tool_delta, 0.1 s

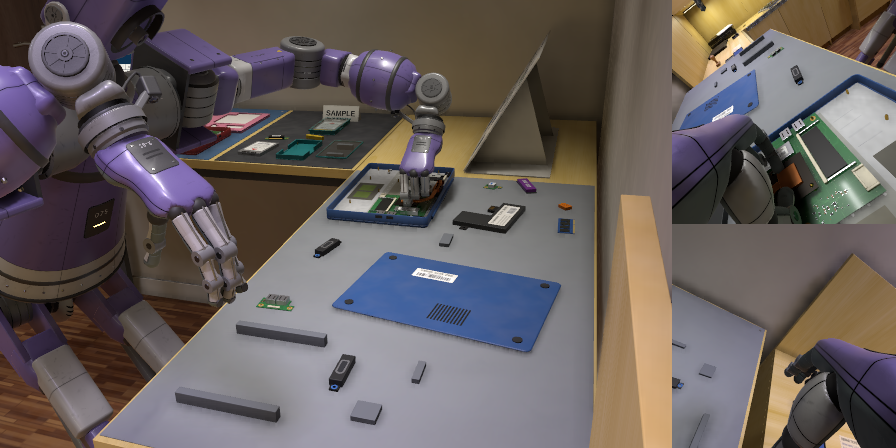R -159 295 589, 0 100 0, 82 0 -58, 96, tips 15 -12 123, 21 106 124, 4 106 125, -13 107 122. L 130 496 1243, 0 100 5, 36 -4 93, 9, tips 18 -32 107, 18 -66 108, 7 -45 63, -10 -43 56. Base. Camera 514, -2 39 92, 100 5 0

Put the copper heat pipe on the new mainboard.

R500500500 L500500503500500500491t501483491i502515493m500500500r500500501 B500500500
